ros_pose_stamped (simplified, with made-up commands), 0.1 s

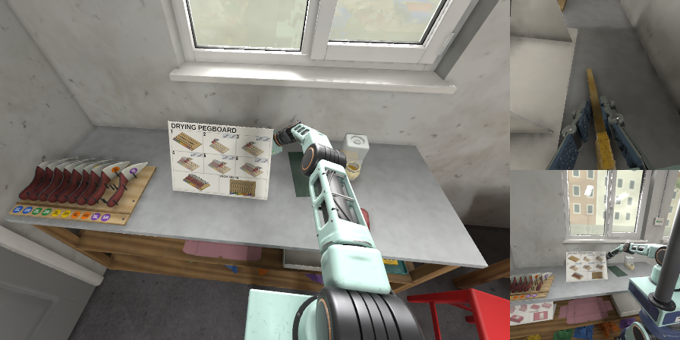R 739 248 28, 11 74 -66, 94 14 31, 21. Base. Head 6 49. Camera -2 143 761, 66 7 -75, 10 -99 0
pose: {position: {x: 0.7385, y: 0.2477, z: 0.0281}, orientation: {x: -0.546, y: -0.730, z: -0.361, w: 0.195}}
gripper: {position: 0.0207}
base: {forward: 0.0000, left: 0.0000, turn_left: 0.000}
head: {pan: 0.101, tilt: 0.852}

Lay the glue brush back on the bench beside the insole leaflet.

pose: {position: {x: 0.7383, y: 0.2476, z: 0.0279}, orientation: {x: -0.546, y: -0.731, z: -0.361, w: 0.195}}
gripper: {position: 0.0293}
base: {forward: 0.0000, left: -0.0002, turn_left: 0.000}
head: {pan: 0.098, tilt: 0.850}
